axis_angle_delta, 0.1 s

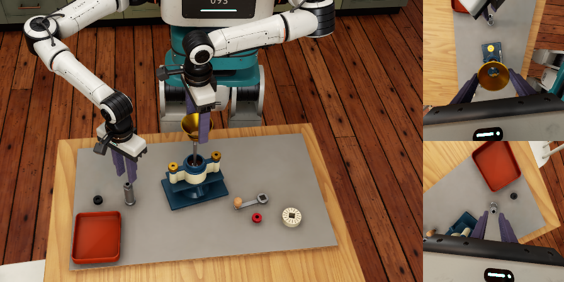R 487 -260 143, 0 0 -100, -60 -80 0, 31. L 441 -66 287, 0 0 -100, -95 -31 0, 84. Base. Camera 1342 -95 1254, -66 5 -75, 4 100 3

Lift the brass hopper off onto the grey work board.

right position: -0.1 0.8 0.5; rotation: 0.00 0.00 -1.00 11.6; gripper: 4.1
left position: -1.3 2.3 0.8; gripper: 7.5
base: 0.0 0.0 0.0
